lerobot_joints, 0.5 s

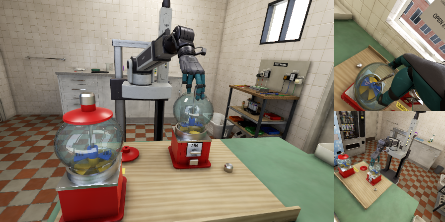R joints -16 105 79 -6 -68 12, 680 183 280, 1 3 -100, 100 9 1, 83, tips 15 -1 122, 24 97 121, 6 96 123, -8 29 64, -17 31 57. Torso joints 655. Base. Camera 1234 -17 401, -93 17 -32, 16 98 6
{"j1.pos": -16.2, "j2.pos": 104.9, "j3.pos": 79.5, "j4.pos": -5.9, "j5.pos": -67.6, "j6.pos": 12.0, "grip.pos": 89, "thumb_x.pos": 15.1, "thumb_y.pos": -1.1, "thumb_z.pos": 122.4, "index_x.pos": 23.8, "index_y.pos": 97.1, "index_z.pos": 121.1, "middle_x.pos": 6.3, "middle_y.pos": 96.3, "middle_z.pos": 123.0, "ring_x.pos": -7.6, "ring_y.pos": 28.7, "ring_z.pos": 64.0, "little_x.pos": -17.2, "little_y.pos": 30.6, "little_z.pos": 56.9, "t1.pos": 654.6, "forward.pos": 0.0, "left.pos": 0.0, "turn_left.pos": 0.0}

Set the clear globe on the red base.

{"j1.pos": -16.4, "j2.pos": 104.0, "j3.pos": 77.8, "j4.pos": -6.3, "j5.pos": -67.0, "j6.pos": 12.1, "grip.pos": 73, "thumb_x.pos": 15.6, "thumb_y.pos": 21.9, "thumb_z.pos": 122.4, "index_x.pos": 23.1, "index_y.pos": 90.2, "index_z.pos": 122.8, "middle_x.pos": 5.9, "middle_y.pos": 83.6, "middle_z.pos": 123.0, "ring_x.pos": -7.9, "ring_y.pos": 28.9, "ring_z.pos": 63.4, "little_x.pos": -17.0, "little_y.pos": 30.7, "little_z.pos": 57.6, "t1.pos": 654.7, "forward.pos": 0.0, "left.pos": 0.1, "turn_left.pos": 0.0}
